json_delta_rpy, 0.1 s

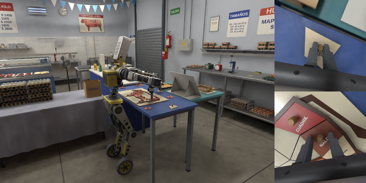R 334 -212 38, 0 0 -100, -64 -77 0, 34. L 636 41 29, 35 6 -93, 16 -99 -1, 12. Base. Camera -660 -1717 629, 46 85 -27, 88 -48 -2

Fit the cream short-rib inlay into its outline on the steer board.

{"right": {"position": {"x": -4.3, "y": -4.5, "z": 9.4}, "rotation": {"roll": 0.1, "pitch": 0.2, "yaw": -0.2}}, "left": {"position": {"x": -6.1, "y": -0.8, "z": 14.7}, "grip": 0.00}}
